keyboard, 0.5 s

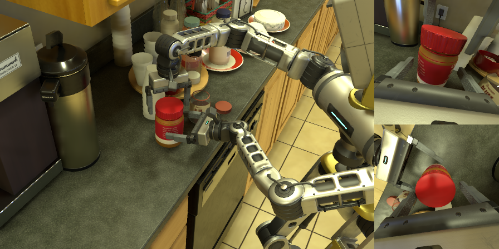R -32 793 1029, 0 100 0, -92 0 -39, 110. L -4 862 1019, -92 17 36, 36 0 93, 110. Camera 934, 2 64 76, 100 -3 0

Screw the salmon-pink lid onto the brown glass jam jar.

R> d13 r36 w12 q43 x3 L> d95 f2 w30 e23 x14
